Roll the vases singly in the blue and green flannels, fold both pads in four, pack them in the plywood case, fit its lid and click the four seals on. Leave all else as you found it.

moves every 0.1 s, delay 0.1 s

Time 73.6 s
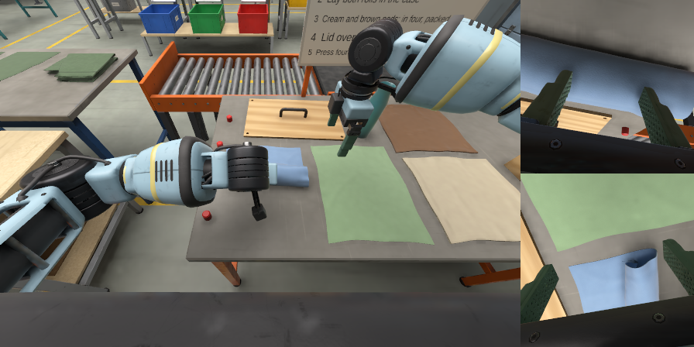C553 R553581345500600500499500400110e608531290 L498603328501584554400499502071e421565294 E500553

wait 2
L500502500
L500503500
L500503500
L500503500
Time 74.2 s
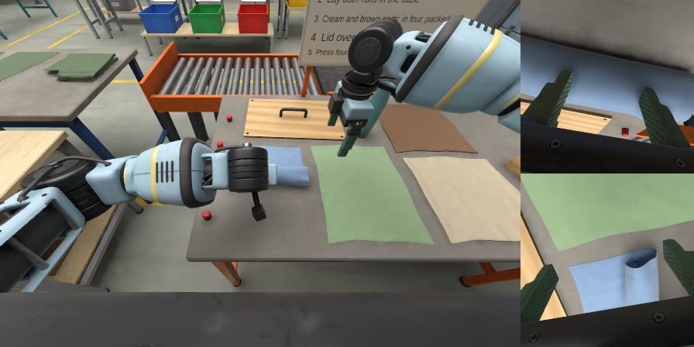C553 R553581345500600500499500400110e608531290 L498604328501584554400499502071e421565294 E500553

L500503500
L500503500
hold
hold
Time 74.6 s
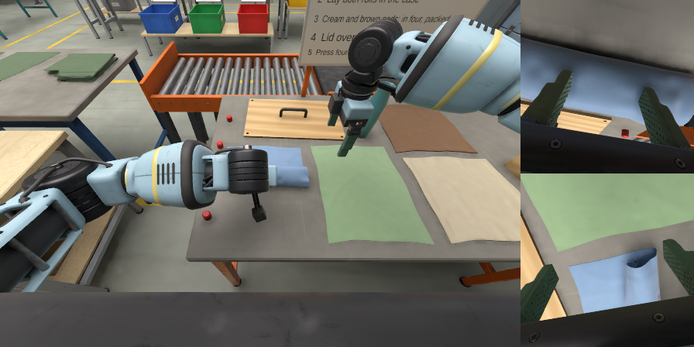C553 R553581345500600500499500400110e608531290 L498605327501584554400499502071e421566293 E500553

hold
L500500503
L500500506499499500500
L500500508
L500500509
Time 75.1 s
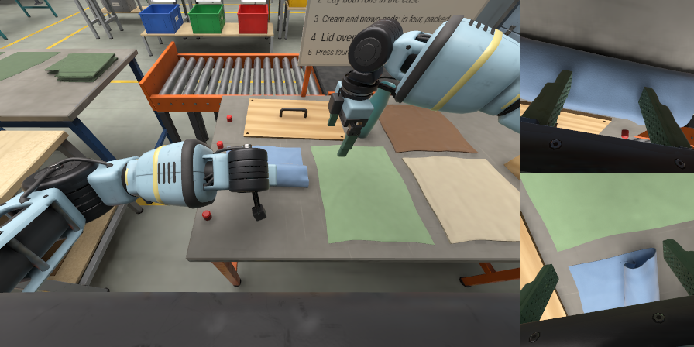C553 R553581345500600500499500400110e608531290 L498605329500585553400500502071e421566293 E500553

L500501510
L500501510
L500500509
L500500509
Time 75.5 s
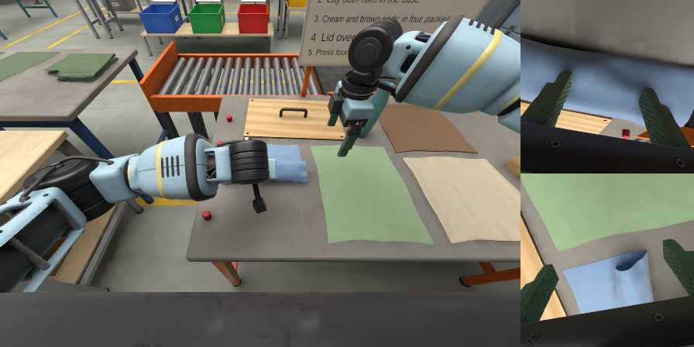C553 R553581345500600500499500400110e608531290 L498605333500585553400500501071e422565294 E500553

L500501510
L500501509
L500501509
L500501510
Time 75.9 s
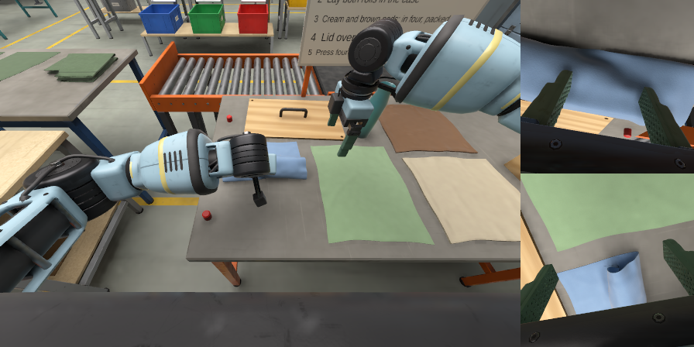C553 R553581345500600500499500400110e608531290 L498605337500585553400500501071e422565294 E500553

L500502510
L500502510
L500502510
L500503510
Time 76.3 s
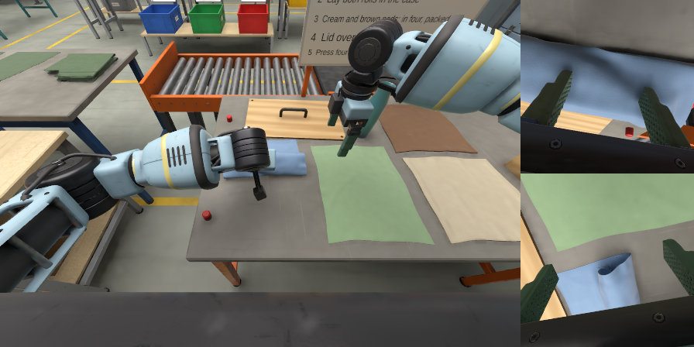C553 R553581345500600500499500400110e608531290 L498606341500585553400500501071e423565294 E500553

L501503510
L500504510
L500503510
L500504510
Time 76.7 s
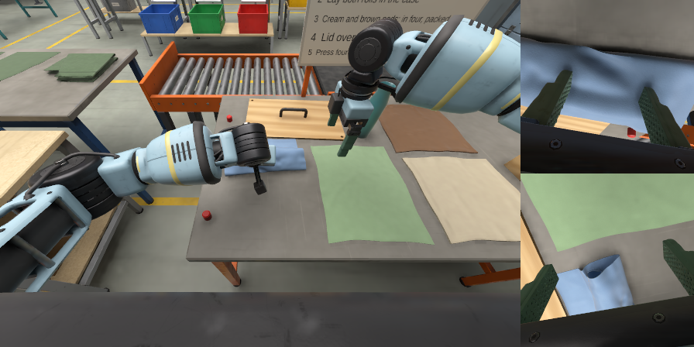C553 R553581345500600500499500400110e608531290 L498607345500585553400500501071e424565295 E500553

L500504510
L500505509
L500504507
L500502504
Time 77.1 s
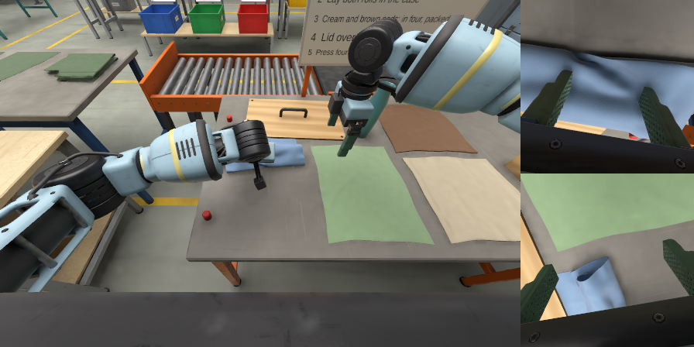C553 R553581345500600500499500400110e608531290 L498608349500585553400500501071e426565295 E500553

hold
hold
hold
hold
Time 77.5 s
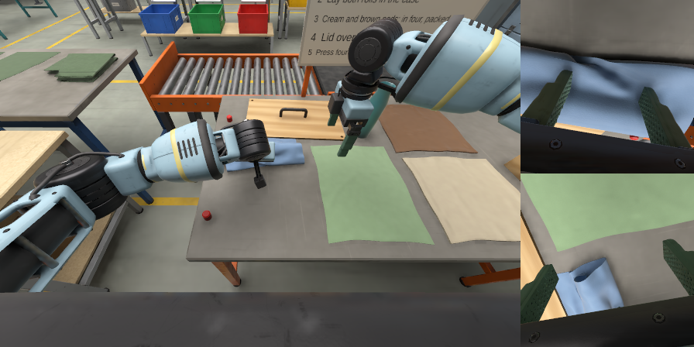C553 R553581345500600500499500400110e608531290 L498609350500585553400500501071e426565295 E500553

hold
hold
hold
L500493497
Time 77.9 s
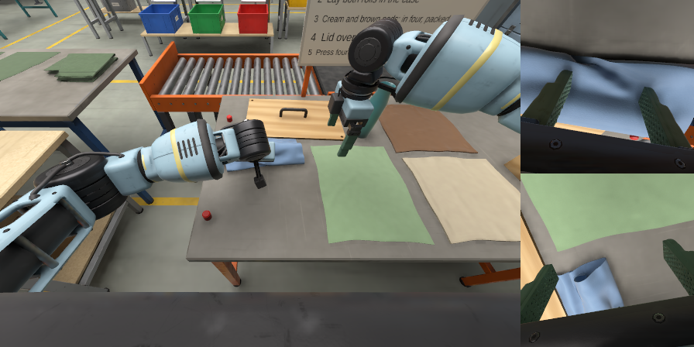C553 R553581345500600500499500400110e608531290 L498609350500585553400500501071e426565295 E500553

L500485494500500500503
L500480492500502501500
L500477492500505503500
L499478494500509506500
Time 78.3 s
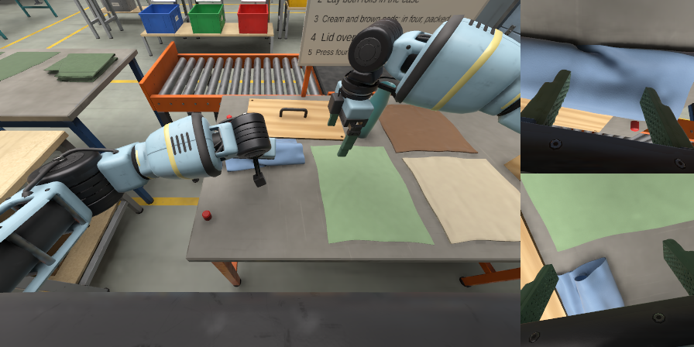C553 R553581345500600500499500400110e608531290 L498602348501585553400499504074e425563295 E500553

L499480496500512508504
L499483497500513508500e496483504
L498485498500514509500e496482504
L498487498500514509500
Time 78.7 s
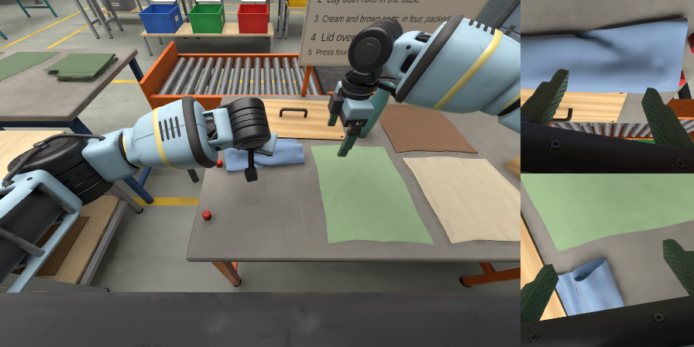C553 R553581345500600500499500400110e608531290 L498594346501585553403487522078e424557297 E500553

L499489498500514509503
L499493499500513509500
L498495500500513509500
L498496501500514508500
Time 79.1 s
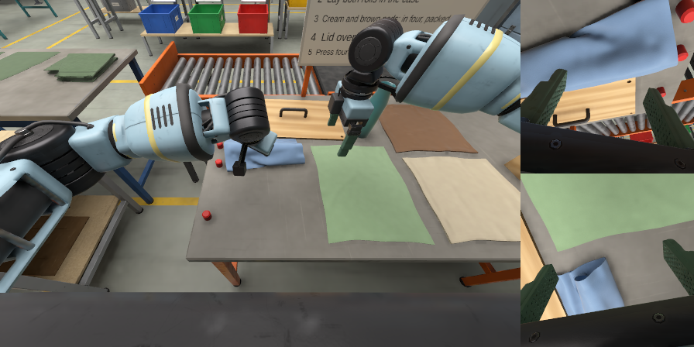C553 R553581345500600500499500400110e608531290 L497589345500585553413474541081e423551298 E500553

L499496501500514508500
L499497500500514509500
L499497500500514509504
L499498500500513509500
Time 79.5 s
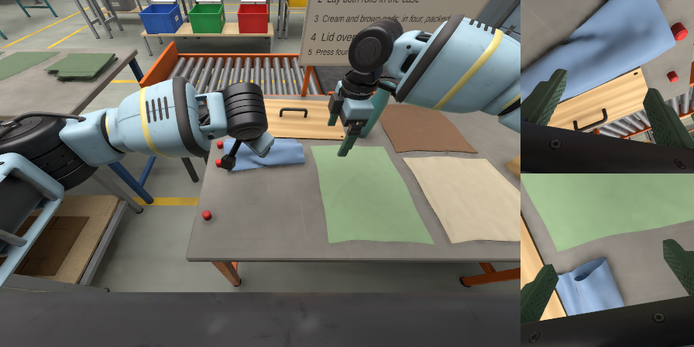C553 R553581345500600500499500400110e608531290 L497588345501585553428464559081e422547298 E500553

L499498501500513509500
L499497501500514508500e499489501
L499498501500514508500
L499498501500514509500
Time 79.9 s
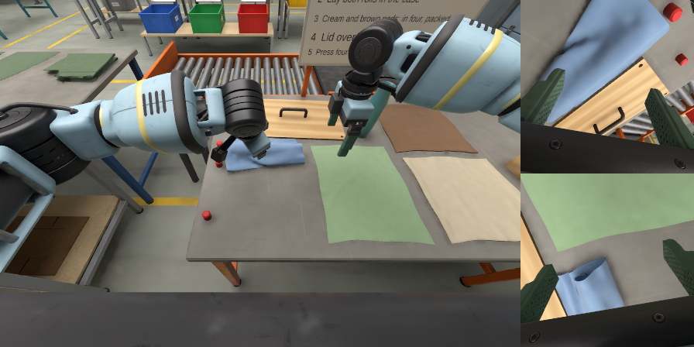C553 R553581345500600500499500400110e608531290 L496587346501585553447455572085e421544299 E500553

L499499501500513509503
L500498502500513508500
L499498502500514509503
L499499502500514509500
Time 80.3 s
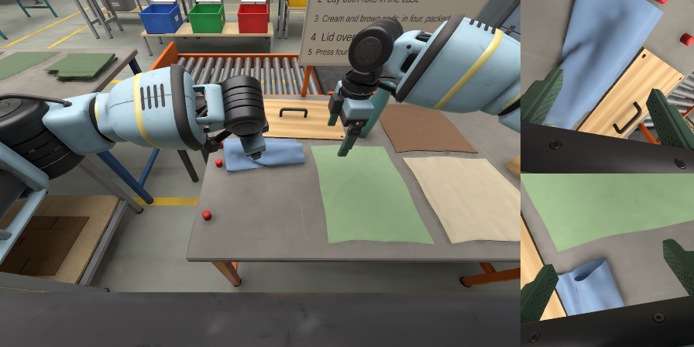C553 R553581345500600500499500400110e608531290 L496586346500585553470450581089e421540299 E500553

L499500502500513508500
L499499502500511507500
L499499502500510506500
L500500502500508505500
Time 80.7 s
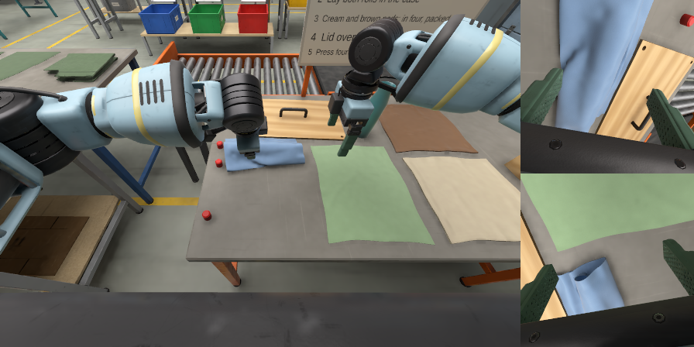C553 R553581345500600500499500400110e608531290 L495586347500585553494447585089e420538299 E500553

L500500502500505503500
L500500501
hold
L500500500500500500500
hold
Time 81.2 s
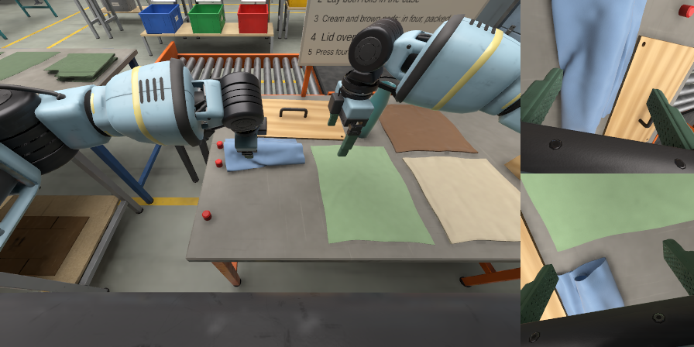C553 R553581345500600500499500400110e608531290 L495586348501585553500447585089e421537299 E500553

hold
L503503502498500500500
L505507505496500500497
L508513509494500500500
L509516511492500500496
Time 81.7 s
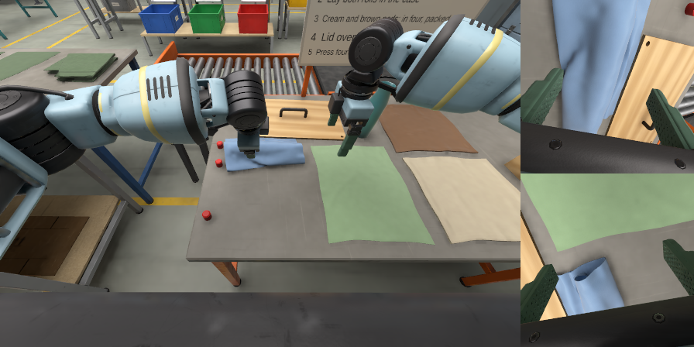C553 R553581345500600500499500400110e608531290 L497589350500588548500452588086e424539300 E500553

L509518510490500500500
L507518510490500500500e518505502
L504519509491500500500
L502519508492500500495
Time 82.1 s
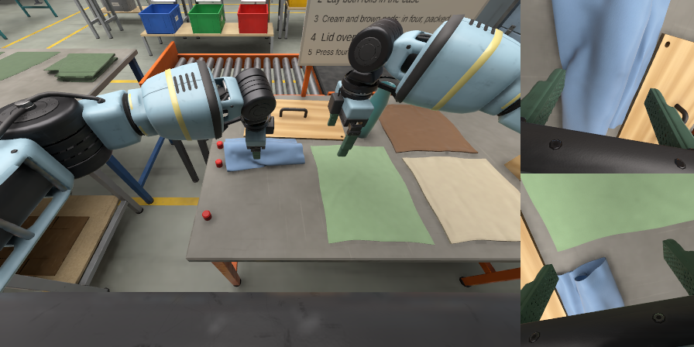C553 R553581345500600500499500400110e608532290 L500596354500593536500464593084e430541300 E500553

L501520507493500500500
L500520507494500500497
L500518506496500500500
L500514504498500500500
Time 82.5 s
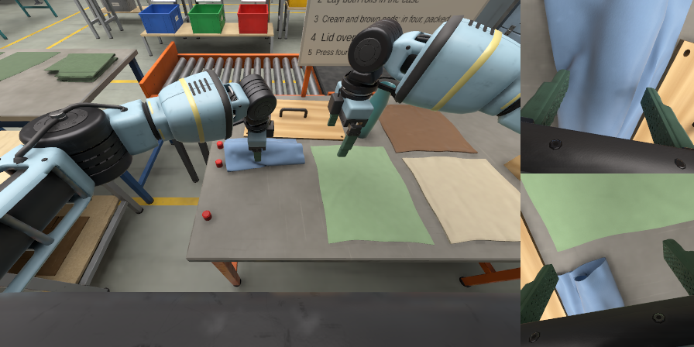C553 R553582345500600500499500400110e608531290 L501605357500597526499474597076e436546301 E500553

L501511503
L500508502
hold
hold
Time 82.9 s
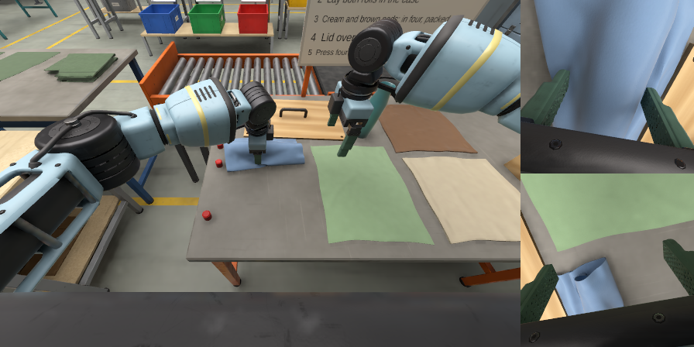C553 R553582345500600500499500400110e608531290 L501609358500597524500476597076e438549300 E500553

hold
L500500500499500500494
hold
hold
L500500500500500500494
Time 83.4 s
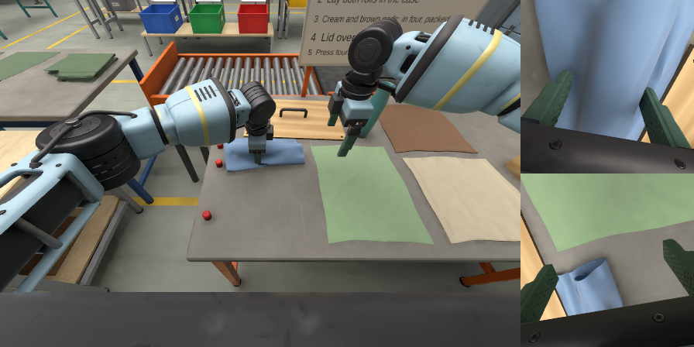C553 R553582345500600500499500400110e608531290 L501609358500597524500476597070e438549300 E500553

hold
L500500500500500500494
hold
L500500500500500500494
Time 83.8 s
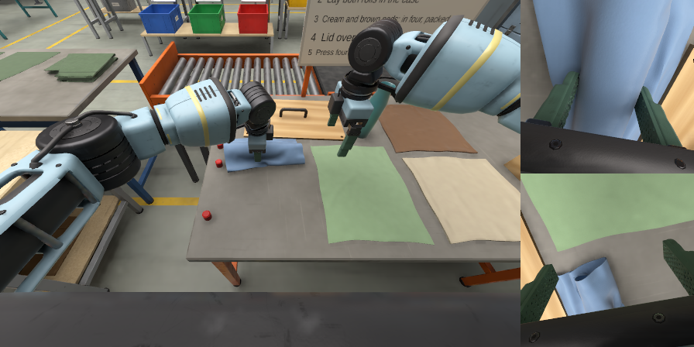C553 R553582345500600500499500400110e608531290 L501609359500597524500476597058e439549300 E500553

hold
L500500500500500500494
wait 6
L500498497499500500500
L500496494497500500500
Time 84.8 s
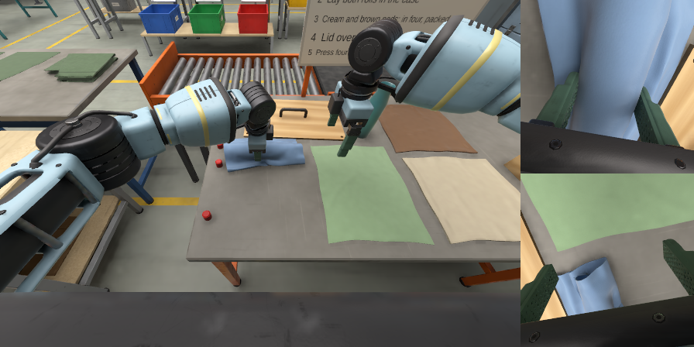C553 R553582345500600500499500400110e608531290 L501609359500597524500476597055e439549300 E500553

L500495491494500500500
L501495489493500500500
L501495487492500500500
L500497487492500500500
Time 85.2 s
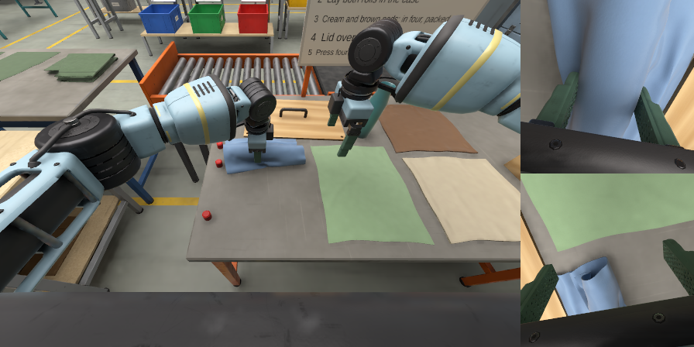C553 R553582345500600500499500400110e608531290 L501608355500599516500484599055e439548300 E500553

L500499487492500500500
L500500487492500500500
L501499488493500500500
L501499488493500500500e501498500
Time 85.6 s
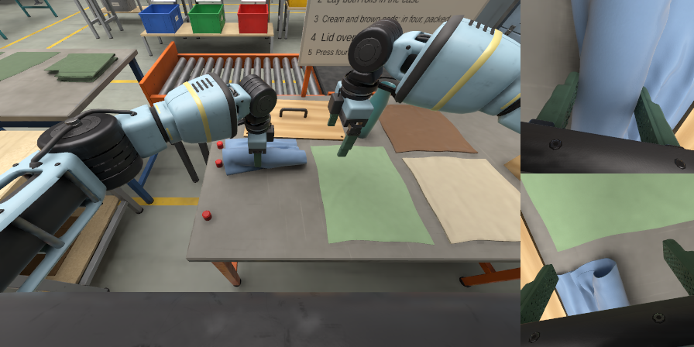C553 R553582345500600500499500400110e608531290 L501607349500600504500496600055e439549300 E500553

L500499487492500500500e501498500
L500499487492500500500e501500500
L500500487492500500500
L500499488492500500500
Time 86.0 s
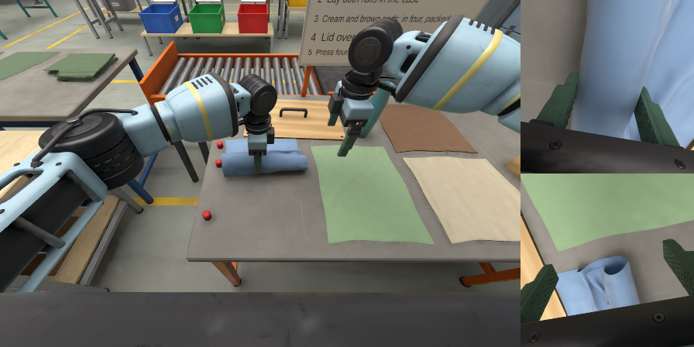C553 R553581345500600500499500400110e608531290 L501607343500600491500509600055e440548300 E500553

L500499488492500500500
L500499487492500500500
L500499487492500500500
L500499488492500500500
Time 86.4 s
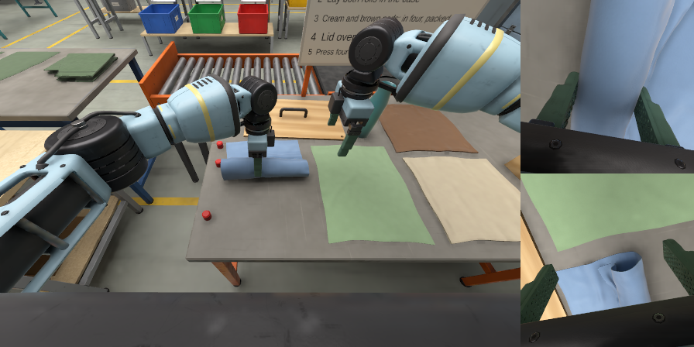C553 R553581345500600500499500400110e608531290 L501606338500598480500520598055e441549300 E500553

L500500488492500500500
L501499487492500500500
L501499487492500499500
L500499488493500500500
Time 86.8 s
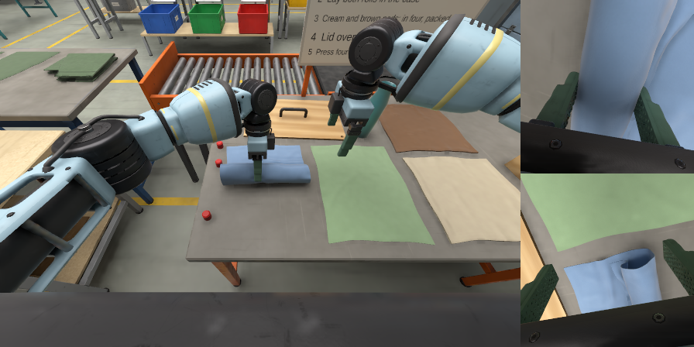C553 R553581345500600500499500400110e608531290 L501606332500595468500532595055e442551300 E500553

L499499487492500500500
L500499487492500500500
L500501487492500500500
L501502488492500500500
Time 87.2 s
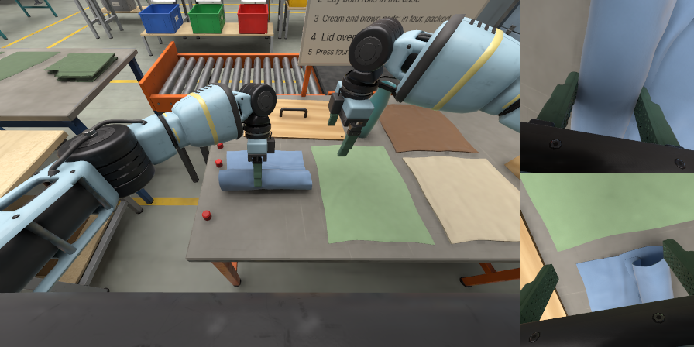C553 R553581345500600500499500400110e608531290 L501606326500590456500544590055e443554299 E500553

L500502489493500500500
L500502490494500500500
L500503492495500500500
L500503494496500500500
